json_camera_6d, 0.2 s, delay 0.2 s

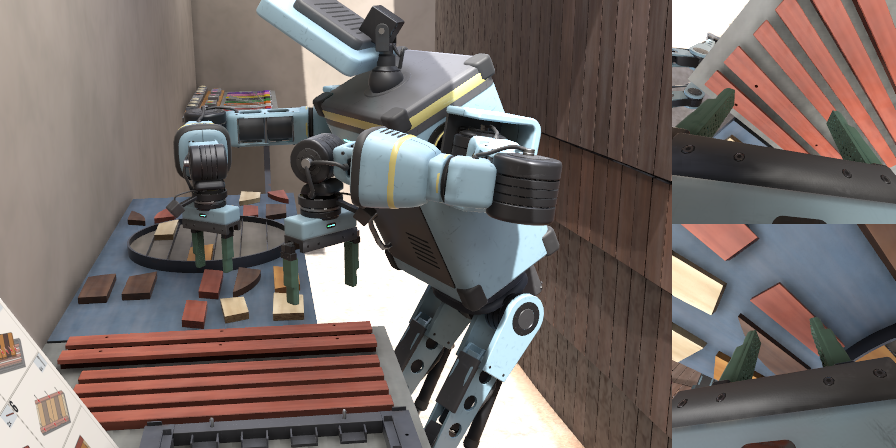R -247 80 1679, 2 96 27, -86 -13 50, 60. L -21 100 1323, 2 96 27, -75 19 -63, 110. Base. Camera 583, -2 -96 -27
{"right": {"position": [-0.247, 0.080, 1.679], "rotation": [-0.513, 0.246, -0.823, -0.858, -0.125, 0.498], "gripper": 0.060}, "left": {"position": [-0.021, 0.100, 1.323], "rotation": [0.659, 0.189, -0.728, -0.752, 0.190, -0.631], "gripper": 0.110}, "base": [0.000, 0.000, 0.000]}

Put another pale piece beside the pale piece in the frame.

{"right": {"position": [-0.202, 0.123, 1.586], "rotation": [0.107, 0.266, -0.958, -0.994, 0.045, -0.098], "gripper": 0.060}, "left": {"position": [-0.021, 0.100, 1.323], "rotation": [0.659, 0.190, -0.728, -0.752, 0.189, -0.631], "gripper": 0.110}, "base": [0.000, 0.000, 0.000]}
